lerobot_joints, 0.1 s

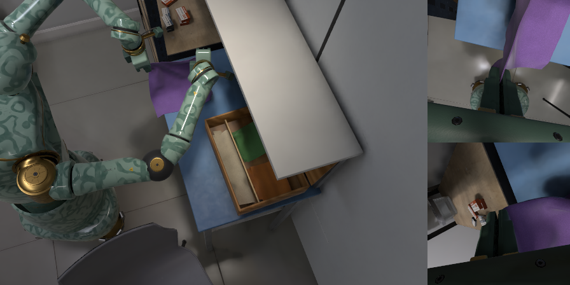R joints 104 22 -69 66 -100 67 46, 740 -16 136, 33 71 -62, -27 -56 -78, 2. L joints 135 17 -98 95 -108 105 34, 550 35 141, 14 2 -99, -16 -99 -4, 2. Torso joints 129. Base. Camera 437 -703 1144, 18 35 -92, 89 -45 0
{"right_j1.pos": 104.1, "right_j2.pos": 21.6, "right_j3.pos": -69.4, "right_j4.pos": 66.3, "right_j5.pos": -99.6, "right_j6.pos": 66.5, "right_j7.pos": 45.7, "right_grip.pos": 2, "left_j1.pos": 135.1, "left_j2.pos": 16.8, "left_j3.pos": -98.2, "left_j4.pos": 95.1, "left_j5.pos": -107.6, "left_j6.pos": 104.6, "left_j7.pos": 34.4, "left_grip.pos": 2, "t1.pos": 128.7, "forward.pos": 0.0, "left.pos": 0.0, "turn_left.pos": 0.0}

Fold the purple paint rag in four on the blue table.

{"right_j1.pos": 104.9, "right_j2.pos": 19.3, "right_j3.pos": -69.9, "right_j4.pos": 63.8, "right_j5.pos": -99.5, "right_j6.pos": 67.2, "right_j7.pos": 44.9, "right_grip.pos": 1, "left_j1.pos": 135.5, "left_j2.pos": 18.3, "left_j3.pos": -98.8, "left_j4.pos": 96.0, "left_j5.pos": -107.9, "left_j6.pos": 104.9, "left_j7.pos": 33.9, "left_grip.pos": 2, "t1.pos": 128.7, "forward.pos": -0.2, "left.pos": 0.0, "turn_left.pos": 0.0}
